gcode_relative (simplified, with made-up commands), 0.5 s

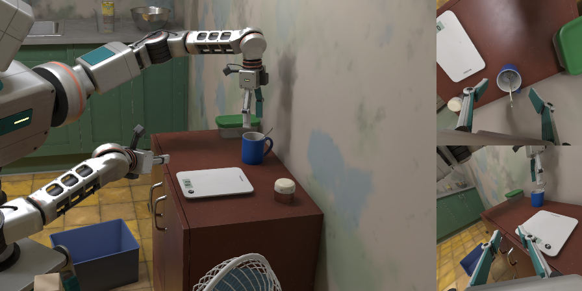R 504 283 121, -15 93 -35, 99 16 0, 46. L 638 650 158, 8 1 -100, -10 100 0, 103. Camera 1357 -842 796, -45 79 -41, 86 51 4

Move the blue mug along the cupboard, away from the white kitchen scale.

T2 G91 G1 X-2.6 Y-0.1 Z38.7
